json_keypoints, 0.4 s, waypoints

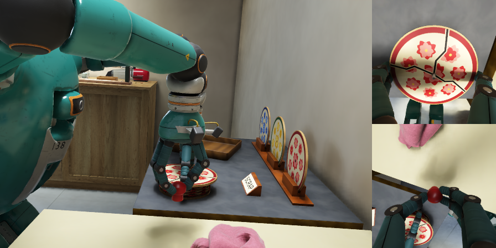R 457 -230 85, 0 0 -100, -90 -44 0, 20, tips 0 -19 144, 12 18 146, -12 18 146. L 464 -43 36, 0 0 -100, 1 -100 0, 126, tips 0 84 140, 12 -85 140, -12 -85 140. Base. Camera 486 -883 338, -3 98 -20, 100 5 6
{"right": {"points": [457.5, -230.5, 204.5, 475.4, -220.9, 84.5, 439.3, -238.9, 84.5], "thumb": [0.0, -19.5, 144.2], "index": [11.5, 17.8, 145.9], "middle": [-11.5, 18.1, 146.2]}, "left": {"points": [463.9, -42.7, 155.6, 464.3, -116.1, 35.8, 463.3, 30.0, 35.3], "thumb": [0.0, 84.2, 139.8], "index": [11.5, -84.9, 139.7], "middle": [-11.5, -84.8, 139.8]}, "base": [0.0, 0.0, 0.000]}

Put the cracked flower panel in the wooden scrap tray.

{"right": {"points": [457.5, -230.5, 204.6, 468.8, -224.3, 84.6, 446.0, -235.6, 84.5], "thumb": [0.0, 9.7, 128.9], "index": [11.5, -5.7, 135.4], "middle": [-11.5, -6.9, 135.2]}, "left": {"points": [463.9, -42.8, 173.2, 464.3, -116.3, 53.5, 463.3, 29.8, 53.0], "thumb": [0.0, 77.6, 143.0], "index": [11.5, -79.4, 142.6], "middle": [-11.5, -79.3, 142.7]}, "base": [-0.2, 0.0, 0.000]}
